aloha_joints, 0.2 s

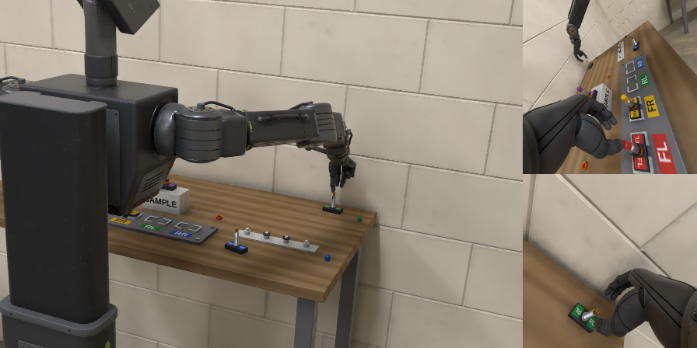R joints 89 34 -114 47 91 -36 25, 717 -335 939, 0 0 -100, 100 -8 0, 38, tips 13 14 105, 20 65 105, 5 65 105, -9 33 56, -18 32 50. L joints 96 80 -116 129 87 -38 -15, 388 221 954, 0 0 -100, -50 87 0, 22, tips 13 -22 105, 20 -57 106, 6 -57 105, -8 -34 55, -18 -33 50. Torso joints 762. Base. Camera -1072 -769 1567, 89 33 -31, 36 -93 5
[1.677, 1.400, -2.022, 2.259, 1.517, -0.661, -0.254, 0.28, 0.013, -0.022, 0.105, 0.020, -0.057, 0.106, 0.006, -0.057, 0.105, -0.008, -0.034, 0.055, -0.018, -0.033, 0.050, 1.549, 0.602, -1.996, 0.826, 1.595, -0.625, 0.428, 0.47, 0.013, 0.014, 0.105, 0.020, 0.065, 0.105, 0.005, 0.065, 0.105, -0.009, 0.033, 0.056, -0.018, 0.032, 0.050, 0.762, 0.000, 0.000, 0.000]

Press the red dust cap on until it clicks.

[1.668, 1.393, -2.025, 2.253, 1.507, -0.648, -0.249, 0.27, 0.013, -0.022, 0.105, 0.020, -0.057, 0.106, 0.006, -0.057, 0.105, -0.008, -0.034, 0.055, -0.018, -0.033, 0.050, 1.550, 0.603, -1.997, 0.827, 1.594, -0.625, 0.430, 0.47, 0.013, 0.014, 0.105, 0.020, 0.064, 0.105, 0.005, 0.064, 0.105, -0.009, 0.033, 0.056, -0.018, 0.032, 0.050, 0.762, 0.000, 0.000, 0.000]
